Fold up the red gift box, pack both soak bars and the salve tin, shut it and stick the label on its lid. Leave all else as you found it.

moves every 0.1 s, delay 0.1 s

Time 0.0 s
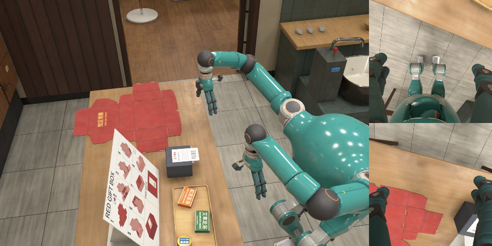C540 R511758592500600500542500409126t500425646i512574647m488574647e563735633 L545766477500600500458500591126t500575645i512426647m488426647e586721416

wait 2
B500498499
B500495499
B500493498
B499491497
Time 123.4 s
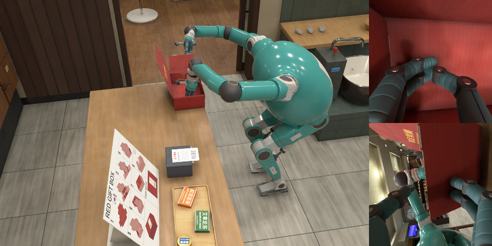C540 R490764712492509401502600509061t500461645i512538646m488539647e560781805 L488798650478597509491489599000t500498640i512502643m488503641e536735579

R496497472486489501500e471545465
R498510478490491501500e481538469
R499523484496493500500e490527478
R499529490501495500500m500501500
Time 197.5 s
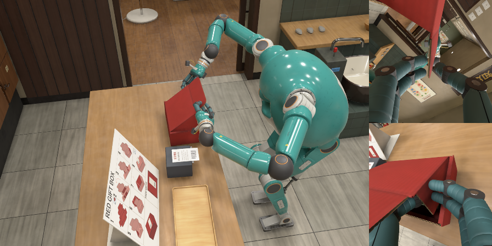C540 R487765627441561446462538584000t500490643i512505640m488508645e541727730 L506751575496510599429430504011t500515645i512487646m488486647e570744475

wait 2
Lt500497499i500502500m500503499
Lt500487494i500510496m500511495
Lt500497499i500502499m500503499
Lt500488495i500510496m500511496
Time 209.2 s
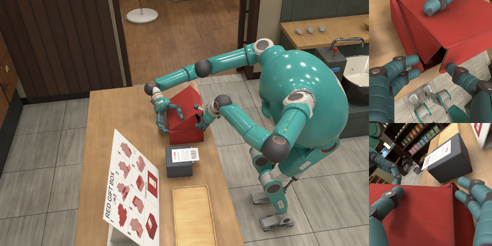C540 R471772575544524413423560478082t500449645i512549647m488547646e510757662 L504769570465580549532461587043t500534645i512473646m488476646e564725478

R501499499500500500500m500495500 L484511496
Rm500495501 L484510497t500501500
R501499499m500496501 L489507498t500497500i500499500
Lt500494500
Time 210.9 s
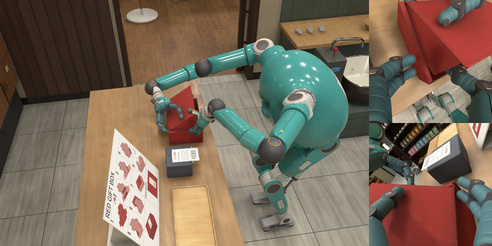C540 R471772575543524413422559478083t500449645i512549647m488550647e510758664 L498774568465581548531462587043t500530645i512470646m488470646e561728479

R502513504 L505513502t500500501
R502513502 L506513502
R502512501 L506512501t500502500e502500498
R502510501t500503500 L504508500t500502500
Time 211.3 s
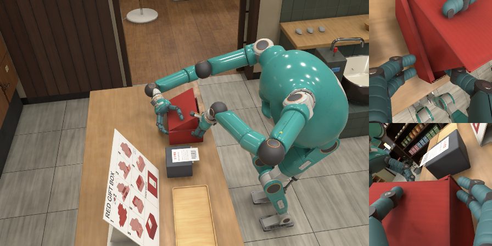C540 R471776576544523413423560477085t500448645i512549647m488549646e511760663 L500779569465581548530462587042t500529646i512470646m488470646e561730479

L501503500t500503500
hold
Rt500505501 Lt500503500
R502504500501499501500t500506501
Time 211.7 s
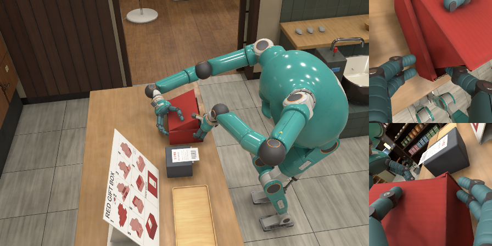C540 R471777576544523413423560477086t500447645i512549647m488549646e511760663 L502781569465581547530462587044t500531645i512470646m488470646e562729479

R500504500501500508500m500495501 L502499500
R499504499500502514500t500507500 L506497498
R498504499499502516500 L511494493500499500500t500501500
R498504500499501516500t500508500m500501500 L514492489t500496500i500503500m500503500
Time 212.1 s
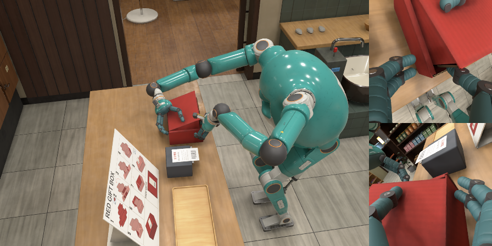C540 R471777576539528412416549478083t500447646i512549647m488545647e511761666 L504781569465581547530462587047t500534645i512470646m488470646e563729478

R498503500500500513500m500504500 L512487489t500495500
R499502500500500510500t500507500m500504499 L509482492t500495500i500505500m500505500
R499502500500500507500 L504479496t500495500i500504500m500504500
R499503500500500506500e502498506 L501480500499500499500t500495500i500504500m500505500
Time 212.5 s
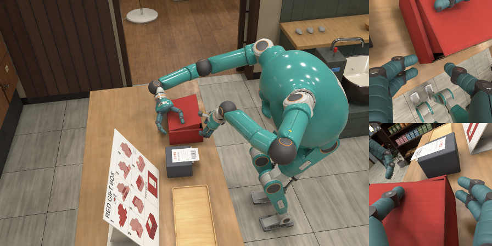C540 R470777576534533412409534478081t500450645i512549647m488548647e511761670 L508774565464581547529462588039t500530645i512473646m488473646e570725475

R499503500500501505500m500501500 L498482505498501499500t500495500i500504500m500505500
R499503500500501504500t500504500 L496484512497502499500t500495500i500504500m500504500
R499503501500500503500 L492489526495505499500t500495500i500504500m500504500
R499502500500500503500 L488494539492508499500t500495500i500504500m500504500
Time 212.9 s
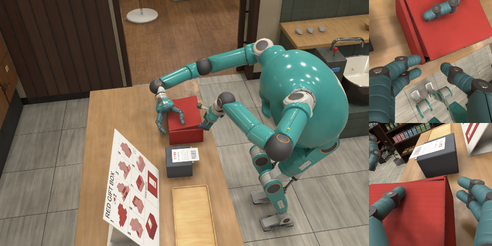C540 R470777576532534411407529478081t500451645i512549647m488549647e512761672 L507767569466583545531465588028t500523645i512478646m488478646e567723477

Rt500502501 L485498548489510498500t500495500i500504500m500504500e442498548
R499503501500500502500 L484499549488510498500t500495500i500504500m500504500e447496552
R499503500500500502500 L486500544490509499500t500496500i500504500m500504500e459494550
R500503500500500502500t500502500 L490501535492507499500t500496499
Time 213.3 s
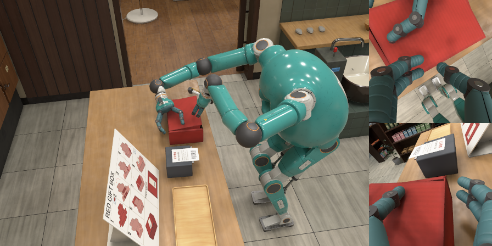C540 R470777576531534411406527478081t500451646i512549647m488549647e512761673 L500766588475590536543477587018t500517645i512482646m488483646e543722495

Rt500502500 L494500520496504500500t500487495i500509497m500510497
Lt500497499i500502499m500502499
Rt500501500 L500500500t500503502i500500501m500499501
L500500499500500500500t500507503
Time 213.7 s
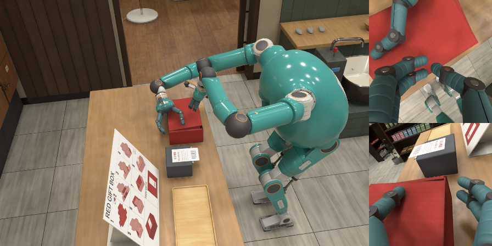C540 R470777576531534411406526477081t500451646i512549647m488549647e512761673 L498766595477592532547482586005t500510643i512488645m488489645e535721506

Rt500500499 L500500500
R499501500 L500502500
R498500500 L500510500
R497497502 L500519500
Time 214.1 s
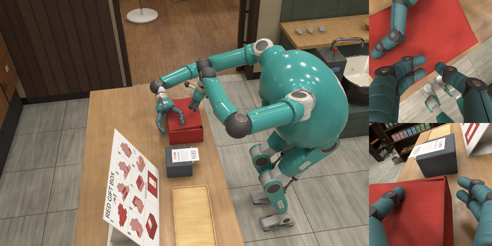C540 R470778576531534411406526478082t500450645i512549647m488549647e512761673 L498767595477592532547482586013t500516646i512485647m488486647e535721506

R496492507t500500501 L500521501
R495485514 L500519501
R494480522 L500517500
R493477528t500499500 L501515500m500499500
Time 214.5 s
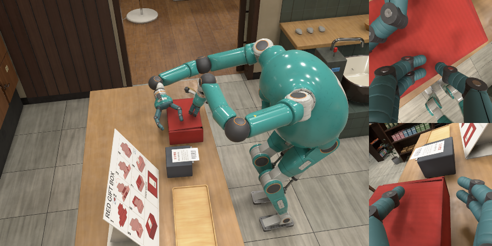C540 R468773580531535411406526478082t500450646i512549647m488549647e511759674 L498775595477592532547482586013t500516646i512485647m488486646e534725506

R493478527 L500511500
R495481522
R497489512
L501504501m500497502
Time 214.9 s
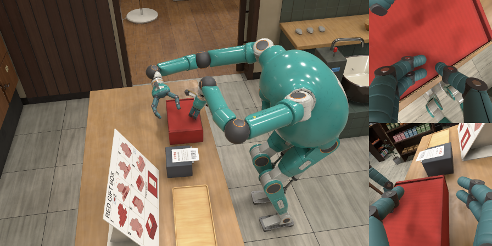C540 R465764590531535411406525478083t500450646i512549647m488549647e511755680 L498778595477592532547482586012t500516646i512485647m488487645e534727506

R500500500 Lm500496502
Lm500496503
hold
L501506500m500495503
L500508500
Lm500494503
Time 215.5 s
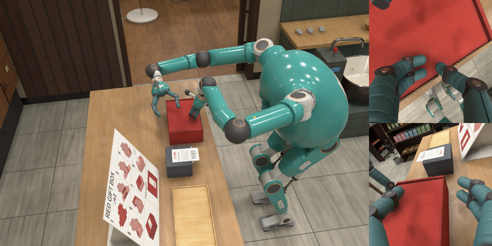C540 R465764591531535411406526477083t500449646i512549647m488549647e511754681 L498778595477592532547482586012t500516646i512485647m488487645e534727506

L501508501m500493504
Lm500492504
Lm500491505
R500499502t500503500i500497500m500497500 L501505501
R502494509t500508500i500495500m500494500 L501493499m500490505
R504489516501501501500t500503500i500498500m500497500e504493519 L501480495
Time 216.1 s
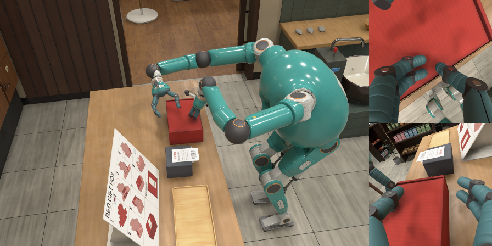C540 R466764591531535411406526477082t500450646i512549647m488549647e511754681 L498778595477592532547482586012t500516646i512485647m488488645e534727506

R509488517503502505500t500503500i500496500m500496500e507491528 L500468489500499500500
R514488513505504509500i500496500m500495500e509490533 L499466482499497499500t500501500i500499500m500502498
R518492505509507516500 L498473471498495498500m500505497
R522495498512509523500t500502500i500495500m500495500 L496482462497493498500t500501500i500498500
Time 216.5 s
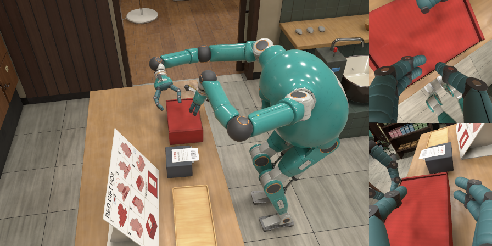C540 R469759597525540412404520482073t500455646i512544647m488544647e514751692 L498767591477592531545482587016t500516646i512485647m488480649e537722503

R525496494513510526500t500504500i500495500m500496500 L495486456496492498500m500502499
R526496493513511526500t500504500i500495500m500495500 L495488454496492497500t500501500m500500499e521490478
R526497491513511526500t500505500i500495500m500495500 L495489454496492497500i500499500m500499500e521490480
R526497487514510526500t500505500i500495500m500495500 L495490455495492497500t500502500i500498500m500498500
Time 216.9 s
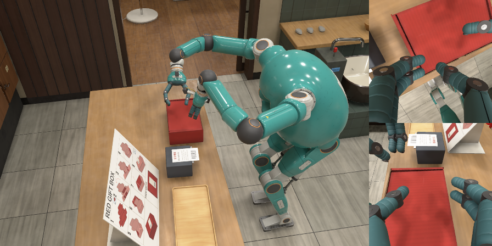C540 R478758596493559419401485498064t500458646i512539647m488538647e519741706 L497760572478595524535485592016t500517646i512484647m488484647e545717494

R525500479514510526500t500505500i500495500m500495500 L495491456495492497500
R523502472513510525500t500505500i500495500m500496500 L495491457496492498500t500501500i500499500m500499500
R521503462512510525500t500505500i500495500m500496500 L495490457496491498500t500501500i500499500m500499500
R520505452511511525500t500505500i500496500m500496500 L495490455496491497500
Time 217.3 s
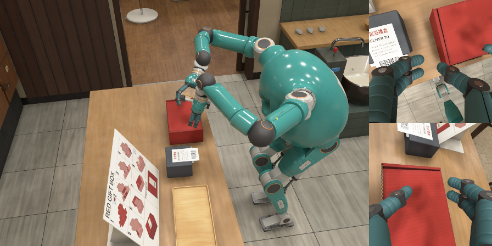C540 R489759588459563435414449505053t500463646i512534647m488533647e516731700 L496755553479597515523489597020t500519646i512482647m488482647e554715487

R520506446511510524500t500505500i500496500m500496500 L495489454496492497500t500502500i500499500m500499500
R519507444510509523500t500507499i500494499m500495499e488497402 L495490453495492497500t500501500
R518509444510509522500t500516496i500487497m500488497e501496401 L494489454495491498500t500502500i500498500m500498500e513494493
R518510444510509521500t500505499i500496499m500496499e514498403 L494489454495491498500t500500499i500499500m500499500e511494495
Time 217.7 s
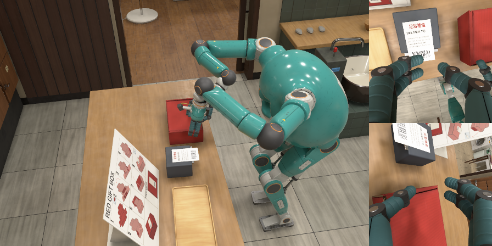C540 R498762567430552452438422506042t500470646i512529647m488529646e508732663 L494751533482598507510494599022t500520646i512481647m488481647e560714483

R519510444510509520500t500511497i500491498m500491498e525501407 L495489454495491498500t500502500i500498500m500498500e509496495
R518511445510509520500t500497502i500502501m500503502e536504414 L495490455496492497500t500501500i500499500m500499500e507497497
R517510450510507518500t500498501i500501501m500502501e540507427 L495491461496493498500i500499500m500499500
R514508459508505515500t500495502i500504501e538509444 L496493470497494498500t500501500m500499500
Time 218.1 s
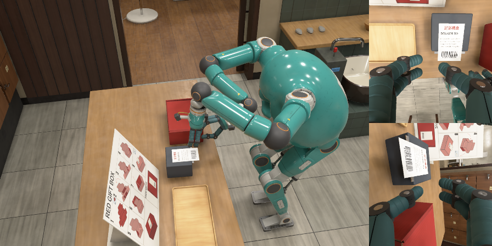C540 R506766544411533469465406501023t500480643i512520645m488521645e519732624 L493746513486599499497500600025t500521645i512480647m488480647e564712481

R509505474505503510500t500497501i500502501m500501501e526506467 L498496482498496499500
R504503490 L499498493
R501501499500500500500
hold
